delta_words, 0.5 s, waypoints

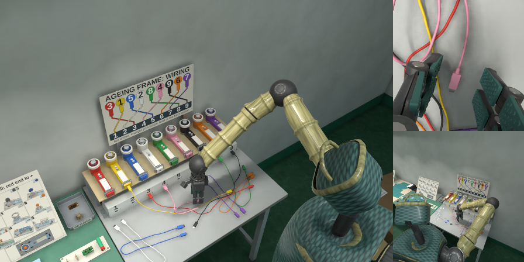R 33 1415 1045, 0 100 0, -15 0 99, 50. Camera 1464, 1 68 73, 100 -2 0

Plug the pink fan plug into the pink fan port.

R left 2 down 27 away 2 tipaway 1 close 24
